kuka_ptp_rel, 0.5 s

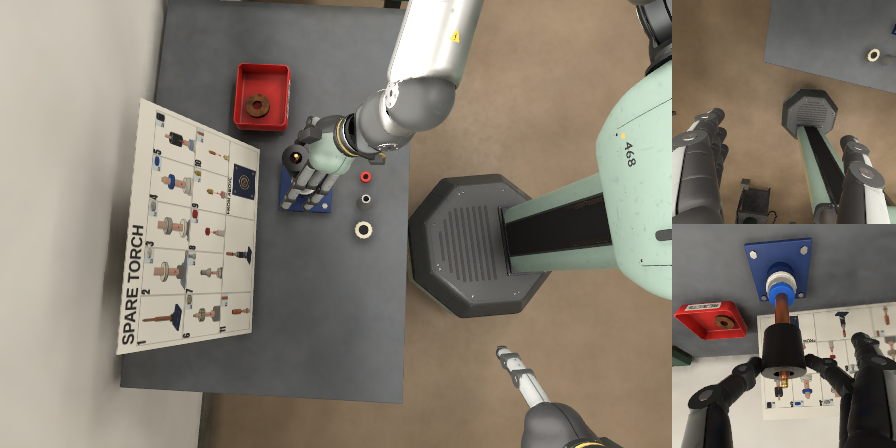R joints 122 23 -124 115 -63 -16 95, 603 -136 213, 56 -9 -82, 14 99 -1, 45, tips 0 -33 145, 23 81 144, 0 30 146, -23 89 140. L joints 161 57 -125 138 -83 43 -107, 339 276 344, 0 0 -100, 0 -100 0, 126, tips 0 76 145, 23 -74 147, 0 -74 147, -23 -74 147. Torso joints 687. Base. Camera 556 78 880, -1 -14 -99, -100 9 0

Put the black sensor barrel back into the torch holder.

R: PTP_REL {A1 -5.29, A2 -0.85, A3 -1.78, A4 -1.11, A5 2.10, A6 -5.30, A7 -0.12}
R: GRIP(30.5)
L: PTP_REL {A1 -0.08, A2 -0.06, A3 -0.04, A4 -0.10, A5 0.03, A6 -0.06, A7 -0.05}
